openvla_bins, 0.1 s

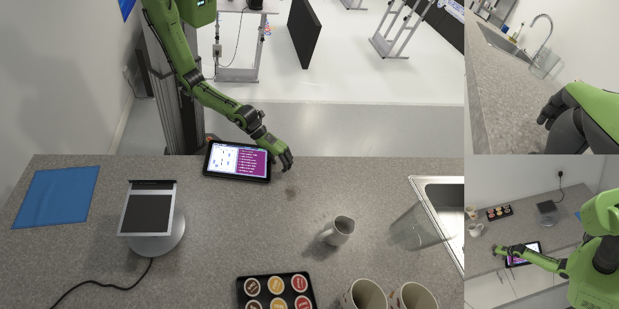R 182 33 916, 25 77 59, 73 26 -64, 41, tips 15 20 124, 21 76 125, 4 76 125, -12 77 122. Camera 1674, 5 -61 -79

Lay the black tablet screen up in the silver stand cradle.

118 125 130 128 129 130 126 127 127 128 128 128 128 128 128 128 128 128 128
